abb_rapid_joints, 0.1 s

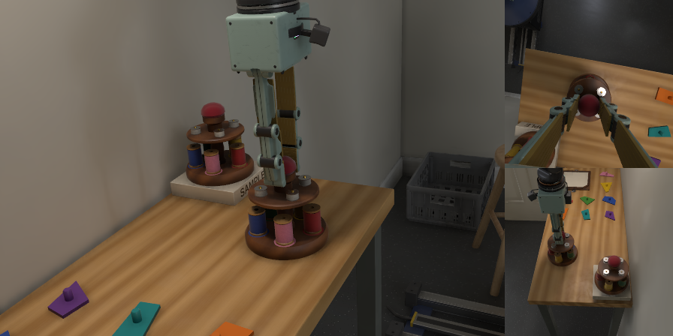R joints 38 56 78 0 46 49, 765 -573 137, 0 0 -100, 100 5 0, 45. Torso joints 160. Camera 1490 -179 487, -78 -48 -39, -49 87 -9
MoveAbsJ [38.0,56.3,77.9,0.2,46.0,49.0], vmax, fine, tool0;
g_MoveTo 45.0;
Set_torso [159.8];

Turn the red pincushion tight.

MoveAbsJ [38.1,56.3,77.8,0.3,46.0,70.3], vmax, fine, tool0;
g_MoveTo 35.5;
